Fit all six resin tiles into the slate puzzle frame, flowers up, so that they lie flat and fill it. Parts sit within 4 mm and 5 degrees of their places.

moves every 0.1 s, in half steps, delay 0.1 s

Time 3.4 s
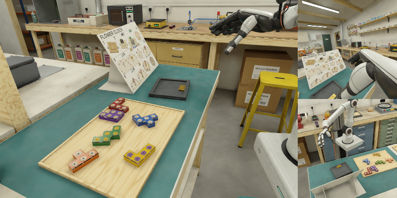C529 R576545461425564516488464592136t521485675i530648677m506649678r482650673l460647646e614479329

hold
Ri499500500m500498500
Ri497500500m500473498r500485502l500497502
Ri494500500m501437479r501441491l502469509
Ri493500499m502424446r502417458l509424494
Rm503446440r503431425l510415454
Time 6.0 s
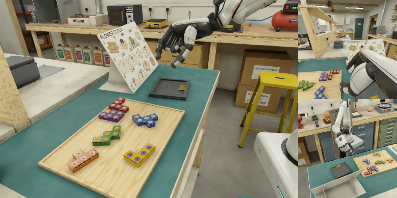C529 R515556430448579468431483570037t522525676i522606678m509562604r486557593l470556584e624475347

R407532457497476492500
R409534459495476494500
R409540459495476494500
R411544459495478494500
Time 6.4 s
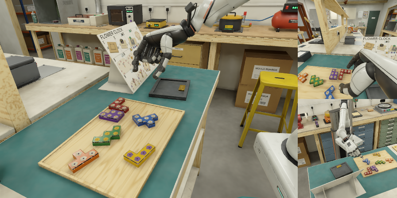C529 R496563420462582457418491556044t522522676i521611678m509562605r486557594l469556585e614475361

R417548460495480494500
R426550465496480495500
R440550470498484497500
R453552478498490497500
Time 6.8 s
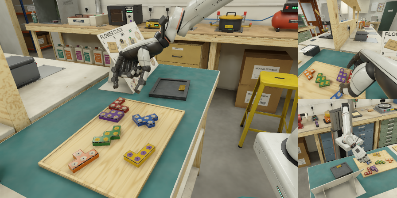C529 R479574412475582449409498542044t522522676i521611678m509562605r486557594l469556585e599479374

R468550484497494500500
R483548490498496501500
R495532496
R499514498
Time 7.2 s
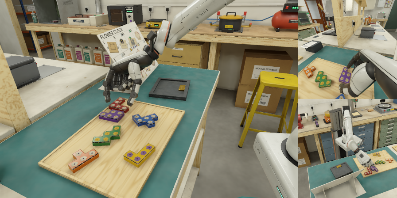C529 R473585409479582446407501537044t522522676i521611678m509562605r486557594l469556585e589483379

hold
hold
hold
hold
hold
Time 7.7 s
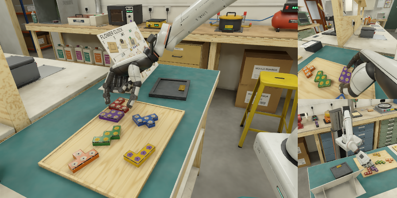C529 R473586409479582447407500537044t522522676i521611678m509562605r486557594l469556585e588484380

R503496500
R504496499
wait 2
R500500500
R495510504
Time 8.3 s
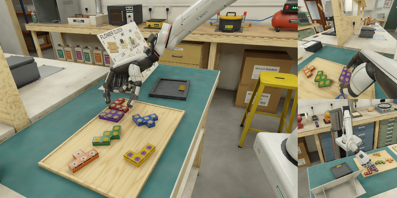C529 R473586409478582447407500538044t522522676i521611678m509562605r486557594l469556585e589483380

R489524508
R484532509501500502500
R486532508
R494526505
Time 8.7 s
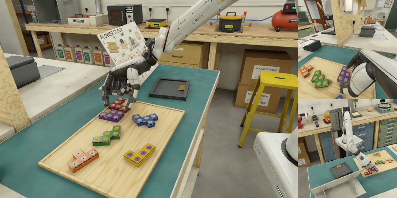C529 R470591410479582447407500537044t522522676i521611678m509562605r486557594l469556585e585486382

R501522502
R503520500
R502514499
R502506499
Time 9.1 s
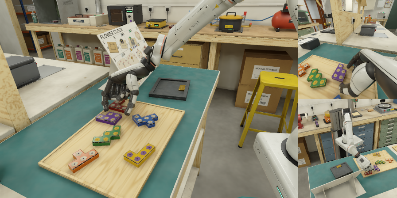C529 R469596411478582447407499537044t522522676i521611678m509562605r486557594l469556585e582488385

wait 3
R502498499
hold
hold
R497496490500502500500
